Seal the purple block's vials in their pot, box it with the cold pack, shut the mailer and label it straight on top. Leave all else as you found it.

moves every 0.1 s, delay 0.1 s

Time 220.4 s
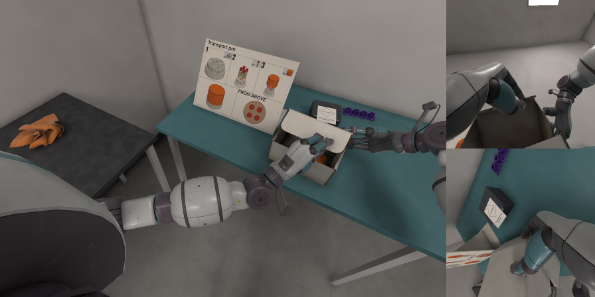C550 R609634378408516535529589535050t521510653i521606655m509554593e636611234 L580617352586505551498600495000t520454653i525432654m509444579e421641303 E529550

Ri500495500 L501505501495500504500t500503499i500498499e499506487
L500506501490499507500t500507499i498493499m500501505e498511476
R499500499500500499500 L499508499487499509500t501512499i498488499m500500507e498514470
R499500499501499499500i501496500 L499510498488500508500t501512501i497485500m500501505e500514469
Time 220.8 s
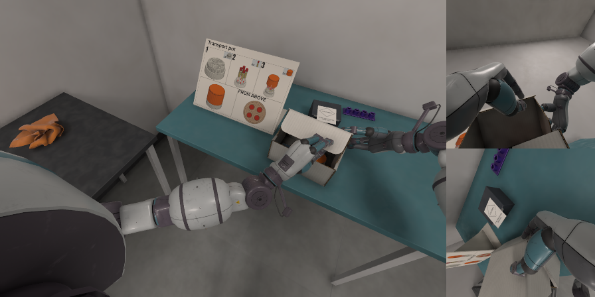C551 R609634378408516535529589535049t521510653i520605655m509554593e636611234 L580620352585512551493599489001t521457653i525428654m509444580e420643299 E529550

R499500499501499499500 L499512499489500508500t500507501i497487500m500503506e505516464
R499500500501499499500 L500512501490500507500i498492500m500501506e510517461
R499500500501499499500i500497500 L501511502491500506500m499500506e512515466
Ri500498500 L501510502493500504500t500499500i499502500m499499504e511511475
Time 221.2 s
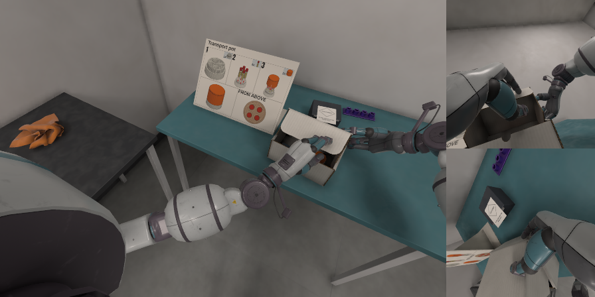C550 R609634378408518535531588537049t521510653i522604655m509554593e636611234 L580625352583530547481594472020t521468653i522408654m509446590e423650283 E529550

L502508504494499504500i500505501e507505489
R499500500501500499500i499499500 L503508504495499504500i500507501e503501501
L504508505495500503500i500508500e499496513
R500501500501499499500 L503510505495500503500i500509499e495493520
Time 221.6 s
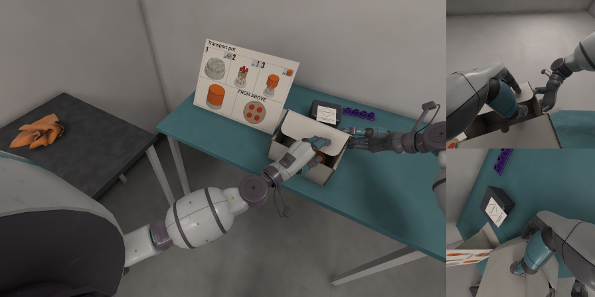C550 R609634378408518534531587538049t521510653i522604655m509554593e636611233 L580627353581537545477591466019t521467653i522409655m508446592e425652280 E529550

R500500500i499500500 L504508506495500503500i500508499e494490525
R499501500500499499500 L503507506496500504500i500506499e494489526
L503506505496500503500e495491522
R499500499501499499500i500501500 L502505504e497493517
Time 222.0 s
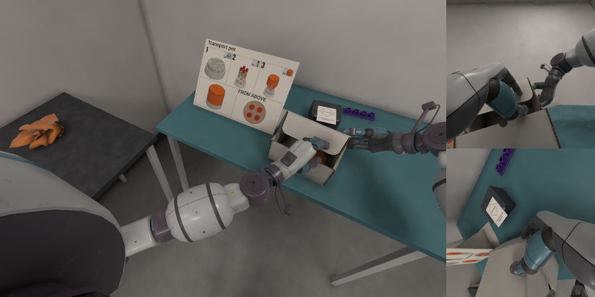C550 R609634378408519534532586539049t521510653i521604655m509554593e636611233 L581631354580543542473588460014t521467653i523419654m508446592e423648289 E529550

R499501498504498496500 Le498496511
R498501497507496493500 L501501501500500501500i499500500e499497505
R497502497509496491500i499501500 L500503500t500502500i499499500
R497502497510496490500 L500505499i499497501
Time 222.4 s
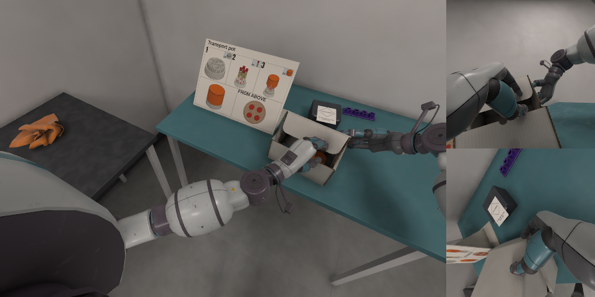C550 R608634377408522532536582545050t523509654i522605655m509554593e637611232 L581632355579545541473587459012t522465653i523420654m508446592e422647291 E529550

R496505496509496490500i500501500 L499508497t500503500
R496505496509496490500t495500499 L498510496t499506501i498495501
R497504496509497490500t493500499e504502488 L498512496t499509502i498494501
R497505496509498491500t492500499e503502487 L498514496t499513503i498493501
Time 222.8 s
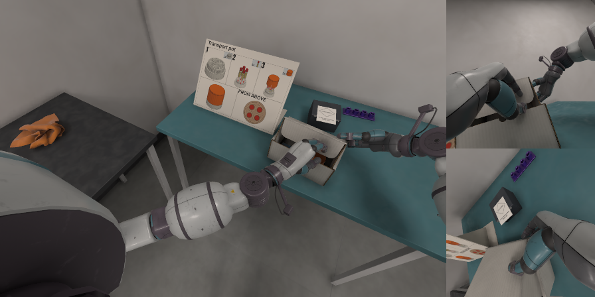C550 R608635376410530530543571557050t526510653i521606655m509554593e637612229 L581634354579545541472587459005t522459651i523421654m508446592e422648288 E529550

R497505496508498491500t491500500 L498515496t498518504
R498505497508498492500t490499500 L498515495t497525505i498492501
R499505498506498494500t489499500 L495512491t497530505
R500505499504499496500t488500499 L491508486t496536506i498492501
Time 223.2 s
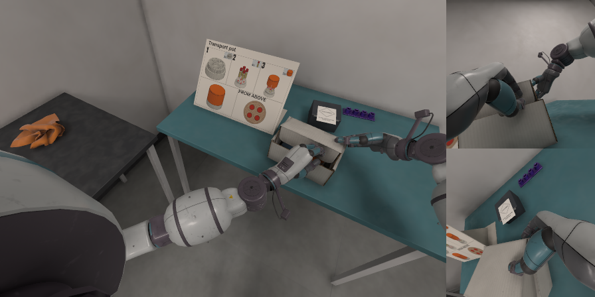C550 R607637375413537532549558566050t526510653i521606655m509554593e638613224 L579637352579544541473587459000t524447648i523419654m508446593e422650281 E529550

R500503500504499496500t487502499 L487504479t496541506i498492501
R499502500505499495500t494502499i500499500 L485495476t498515502i499497501e481498486
R498500498507499493500t501506500i500494500m500500499 L486491477t501491500i500503500e481495492
R498504496509499492500t503502500i500499500m499500500 L488495483t502484499i501505499e486496492
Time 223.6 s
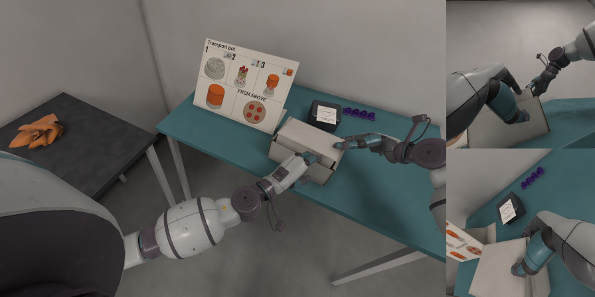C551 R606637374414540533550553569052t518508653i521606655m509554593e637613222 L574637343579545541472587459035t520484654i522412656m508446593e415650275 E529550

R498505497510498491500i500501500 L494498491e493499494
R499506498510499491500t501501500i500502500m500500501 Le497500497
R498507498510499491500t499501500
R498505498510500492500
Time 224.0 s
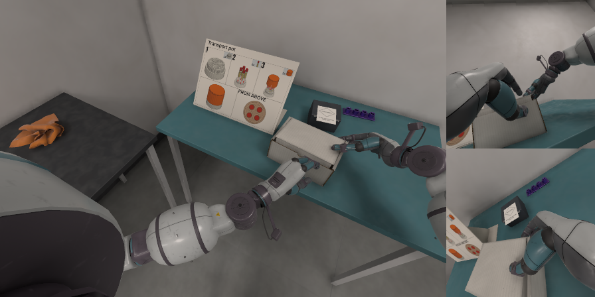C550 R606639373419546536554538575050t523510653i521606655m508554593e637615218 L571636339579545541472587459017t522468653i523416655m508446593e412649274 E529550

R498504498508500494500t497501501
R498505498506500495500
R499504499504500496500t496500500
R500505500503500498500t495499500
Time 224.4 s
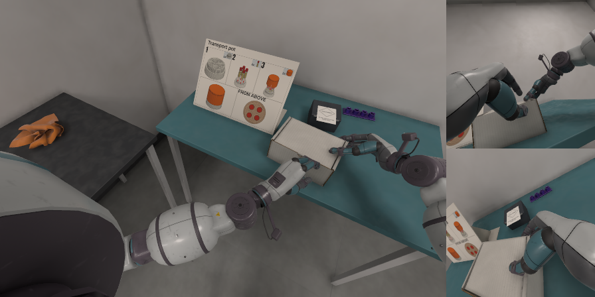C550 R606640373423548541557524579049t524511654i521606655m509554593e636617214 L571636339579545541472587459016t522468653i523417655m508446593e412649274 E529550

R499505500502500499500t493499499
hold
Rt491500499 L500500501
Rt490500499
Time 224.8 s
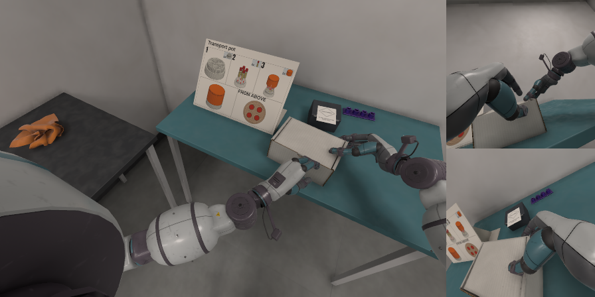C550 R606640373423548542557522579050t526510653i521606655m509554593e636618213 L571636339579545541472587459016t522468653i523417655m508446593e412649274 E529550

Rt489500499
R501503501498500501500
R503501503494501504500t488500499
R506499504491501507500t488499499
R509497504490500508500
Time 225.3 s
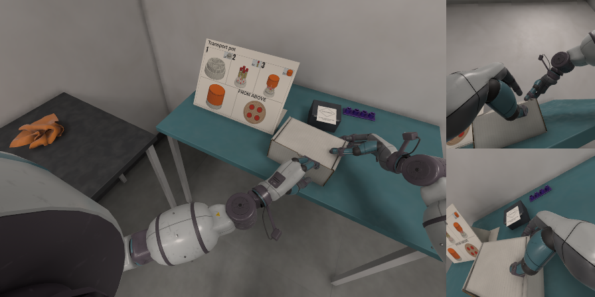C550 R606640373421547540556529577051t520509653i521606655m509554593e636617215 L571636339579545541472587459016t522468653i523417655m508446593e412649274 E529550

R515497499491500507500t495501500
R523497492494500505500t501501501
R528494487499500500500t506501501
R526486487505498496500t507500501
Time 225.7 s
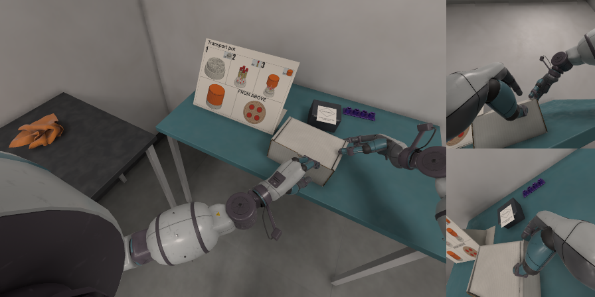C551 R613639371417544535553542573050t514509653i521606655m509554593e638614217 L571636339579545541472587459016t522468653i523417655m508446593e412649274 E529550

R518476493511496490500t506500500
R508467500517494484500
R499465509521493480500e504496495
R496470516524492478500e499500502
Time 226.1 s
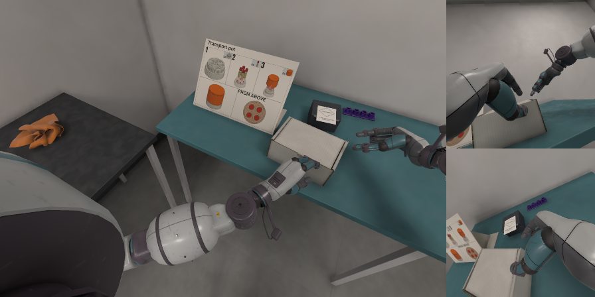C550 R619628370423551539554519582050t521510653i521606655m509554593e641611212 L571636339579545541472587459016t522468653i523417655m508446593e412649274 E529550

R495480527525491477500
R495489538527491477500
R494498542525492478500e485512531
R495503539523493480500e481514531
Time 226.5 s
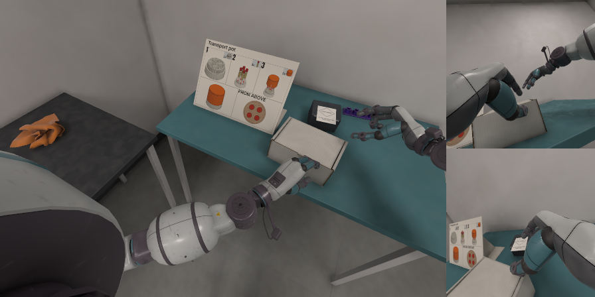C550 R618621382435558549541473587050t521510653i521606655m509554593e639613218 L571636339579545541472587459016t522468653i523417655m508446593e412649274 E529550

R496503534521494482500e471522532
R495508528519494484500e454536532
R495516521518494484500e449538530
R495521517518495484500
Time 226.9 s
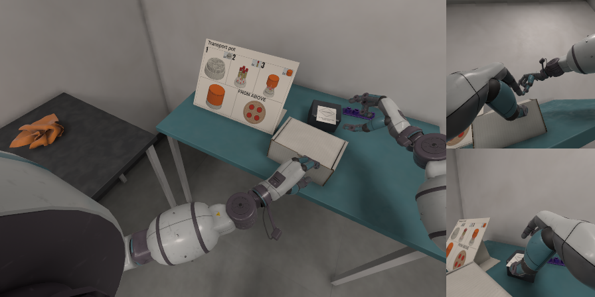C550 R616622395445558560522441578050t521510653i521606655m509554593e628621230 L571636339579545541472587459016t522468653i523417655m508446593e412649274 E529550

R497524512519495483500
R497532507519494483500
R499535503518494483500
R498529502515495486500
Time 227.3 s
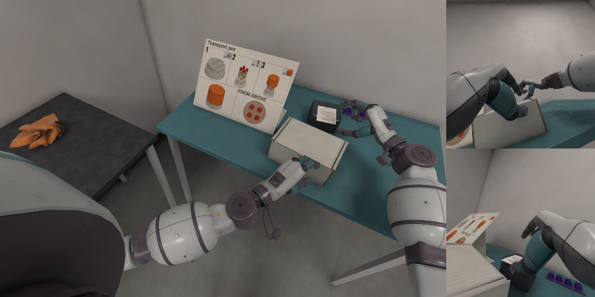C550 R616633400452552571501420560050t521510653i521606655m509554593e608633241 L571636339579545541472587459016t522468653i523417655m508446593e412649274 E529550

R499519502511496490500
R499510501
hold
R500500500
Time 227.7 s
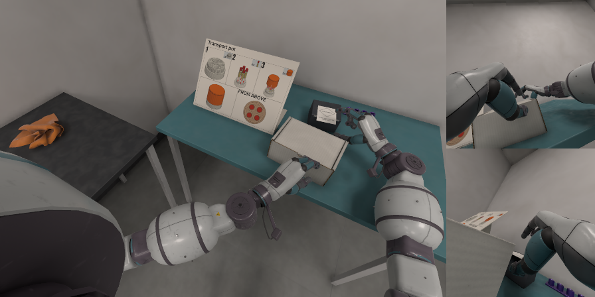C550 R616639400455548575489413548050t521510653i521606655m509554593e600635247 L571636339579545541472587459016t522468653i523417655m508446593e412649274 E529550

hold
hold
hold
R506499513498502499500t500502500i500499500
R512498526496504499500t500505500i500496500
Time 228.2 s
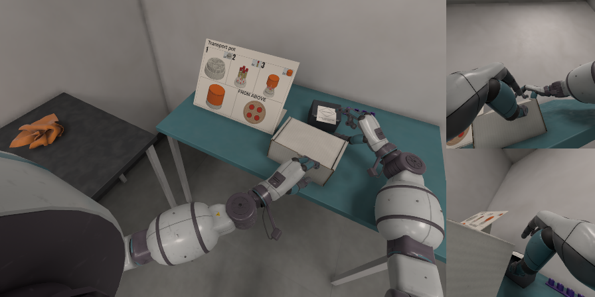C550 R616640400455548575489413549050t521510653i521606655m509554593e600635247 L571636339579545541472587459016t522468653i523417655m508446593e412649274 E529550

R517496542494506499500t500508500i500492500
R520498548492507499500t500510500i500490500e510467541
R518497543493506498500t500511500i501489500
R514496530494505498500t499499500i501489500
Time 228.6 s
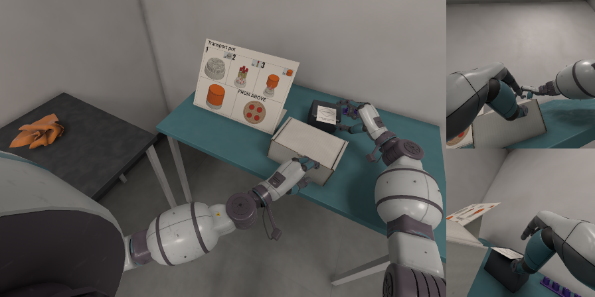C550 R622639415460554574491417555041t522515653i521599655m509554593e603625260 L571636339579545541472587459016t522468653i523417655m508446593e412649274 E529550

R507497518t496501500i501489500
R501497509500502499500i500497500
R499500504t499514500i500495499m500500498
Rt500527498i502486496m500499496
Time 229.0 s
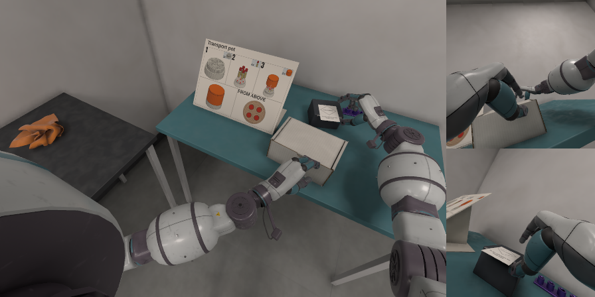C550 R626638423464559573493421560045t523505653i522587655m509554593e604618268 L571636339579545542472587459016t522468653i523417655m508446593e412649274 E529550

Rt501539495i504474492
Rt502540494i504477492m500500496
Rt503538493i503482494m500500496
Rt503526494i501492498m500500496
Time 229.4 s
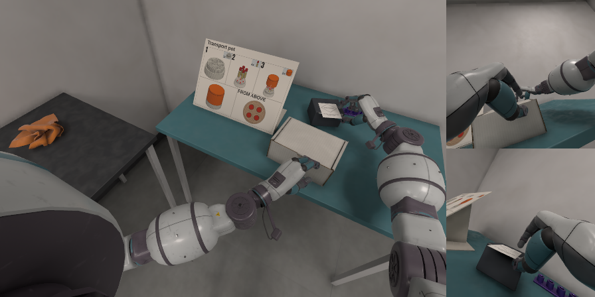C550 R626639422465559573492421561012t521526652i526563648m509553589e604619267 L571636339579545541472587459016t522468653i523417655m508446593e411649274 E529550

Rt502522494i501492499m500500496
Rt499494503i495527509m500501506
Rt500493503i495532509
Rt500492504i496529507
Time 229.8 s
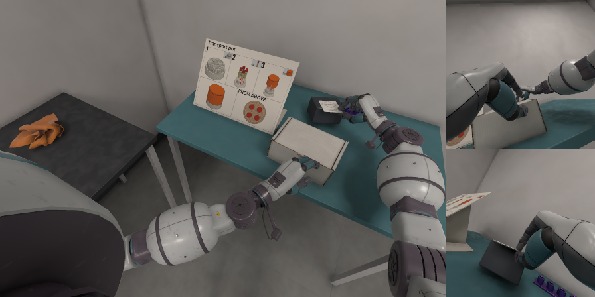C550 R626638423465558573493420560000t521539651i526561649m509554586e604619267 L571636339579545541472587459016t522468653i523417655m508446593e412649274 E529550

Rt500498502i499506501m500500503
Rt500505500i500496499
Rt501512499
Rt501516498
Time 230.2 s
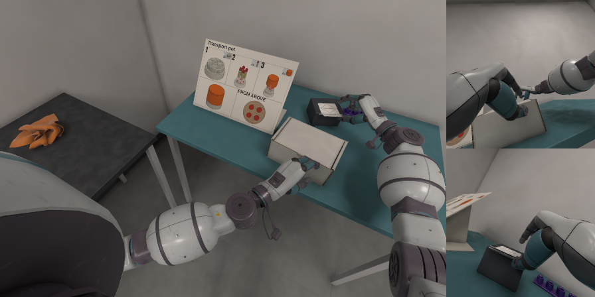C550 R626639422465559573492421560028t520520655i523584655m509554593e604619267 L571636339579545541472587459016t522468653i523417655m508446593e412649274 E529550

Rt502518497i500499500
Rt502520497
Rt503521496
Rt501518496
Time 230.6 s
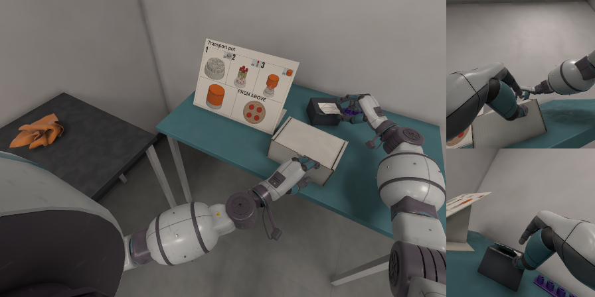C550 R626638423465559573492421560021t522527654i523583655m509554593e604619267 L571636339579545541472587459016t522468653i523417655m508446593e412649274 E529550

Rt501515497
Rt500514497
hold
hold
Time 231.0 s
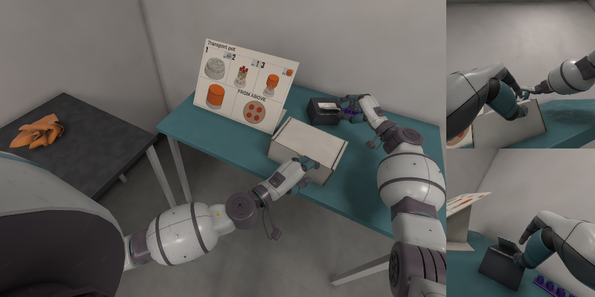C550 R626639423465559573492421560014t522534653i523583655m509554593e604619267 L571636339579545541472587459016t522468653i523417655m508446593e412649274 E529550

hold
R489500502501507500500t500505499i500498500
R478502501500515500500t501506499i501496499m500500499
R467506499500521500500t502512497i502490497m500500496
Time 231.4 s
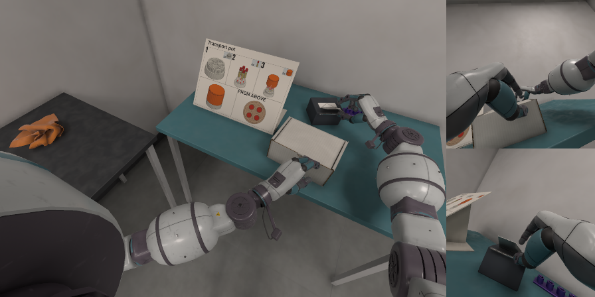C550 R624639423469559574496421561013t518534653i523582655m509554593e602624262 L571636339579545541472587459016t522468653i523417655m508446593e412649274 E529550

R462507500501523500500t505517496i502485496e481533467
R468510507503518500500m500500496e481521484
R478511516503511499500t505512497i501492498m500500496e476510505
R488514521t505492503i498513504m500500503
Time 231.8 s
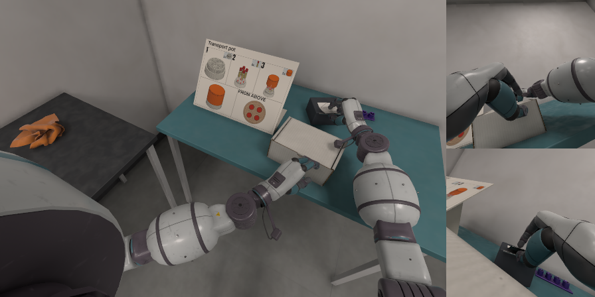C550 R615641423489559580511421560000t517543651i525568651m509554589e599632254 L571636340579545541472587459016t522468653i523417655m508446593e412649275 E529550

R492514522t503487504m500500503
R495513517t501484505i498512503 L500502503499500500500
Rt500482505m500500503
Rt501483504i500501500
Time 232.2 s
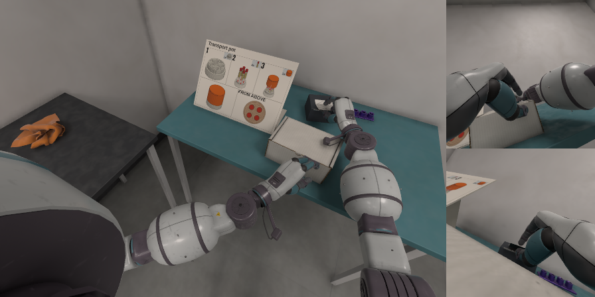C550 R613644429492559580513421559009t522538653i523580655m509554591e592632261 L571637340579545541472587458016t522468653i523417655m508446593e412649275 E529550

R500502503502501499500t500498500
Rt499505499
Rt494513498
R500495505502502498500e499501500 B500500504
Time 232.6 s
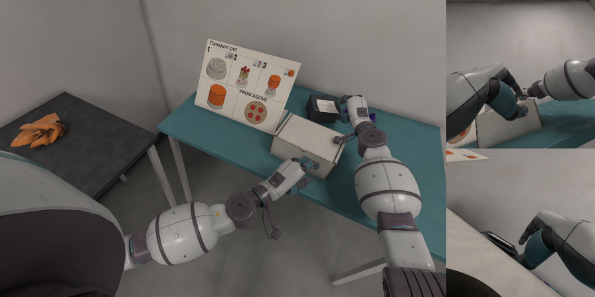C550 R626644429506562578505422562018t523529654i523581655m509554593e601628260 L571636340579545541472587458016t522468653i523417655m508446593e413649275 E529550

hold
Rt500501500
hold
R491500500502500504500t505501500e495508495 L499500503
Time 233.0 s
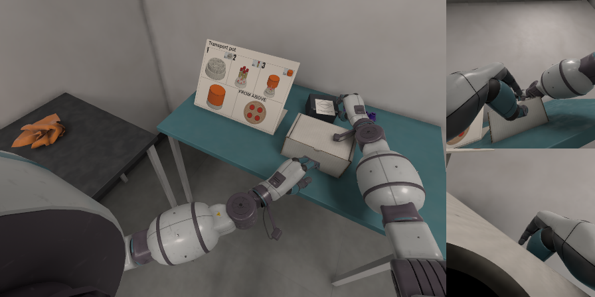C550 R638644434518567572495428569011t519535653i523581655m509554593e610618266 L572636340579545541473587458016t522468653i523416655m508446593e413649275 E529550

hold
hold
Ri500499500
R485487491
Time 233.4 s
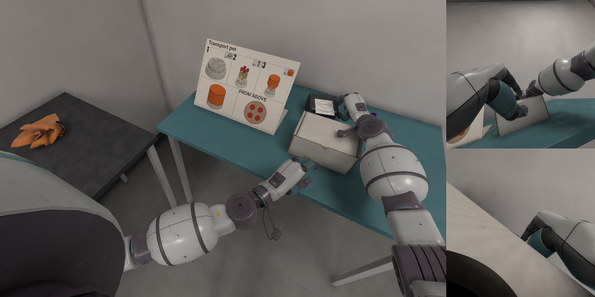C551 R631648433509571570501430571011t522536653i523582655m509554593e605619265 L571637339579545541472586458016t522468653i523416655m508446593e411649273 E529550

hold
Rt502500500
Rt504501500
hold
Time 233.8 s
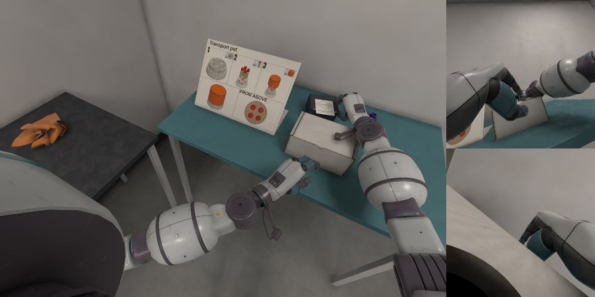C550 R630645432511567573499426568013t518534653i523580655m509554593e606620263 L571636339579545541472587458016t522468653i523416655m508446593e412649274 E529550

Rt505503500
R497499498t506504500
R499494498
R502488497t507505500
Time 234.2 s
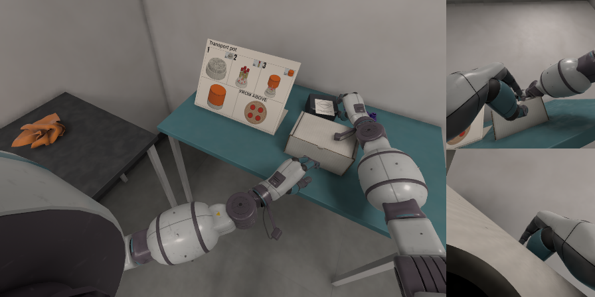C550 R629645432511566574498426567013t518533653i523580655m509554593e607620263 L571636339579545541472587458016t522468653i523416655m508446593e412649274 E529550

R503484496t507505499
R505482495t506505499
R506480493500498500500
R508478489500496500500t500501500
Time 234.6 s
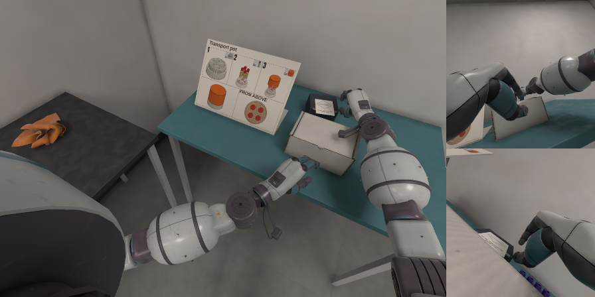C550 R631639431510566574498426567009t524537653i523580655m509554593e605622262 L571636339579545541472587458016t522468653i523416655m508446593e412649274 E529550

R510474483500494500500t497498500
R510472479500492500500t496498500
R509470478500491500500t497498500
R509469479500491501500
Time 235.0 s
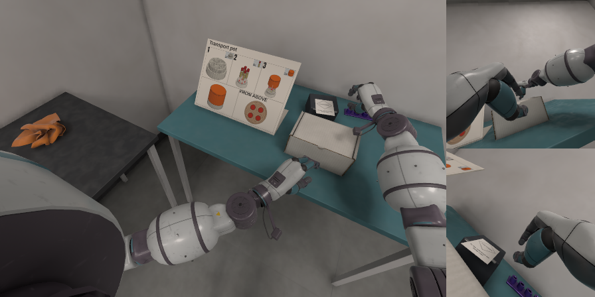C550 R634629425505566575493426566010t523537653i523580655m509554593e613620256 L571637339579545541472587458016t522468653i523416655m508446593e412649274 E529550

R509469479499491501500
R509470481500491500500
R508475484500492500500
R505484488500494501500
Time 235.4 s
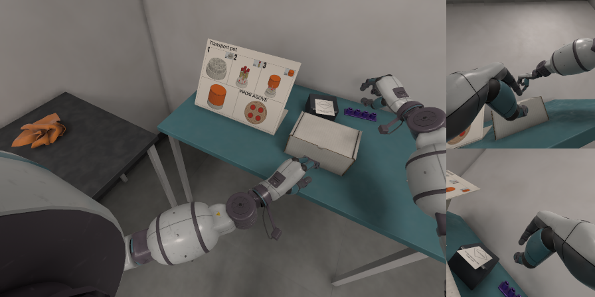C550 R637616417497566575485426565010t522536653i523580655m509554593e623616250 L571636339579545541472587458016t522468653i523416655m508446593e412649274 E529550

R502491494
R501498498
hold
hold
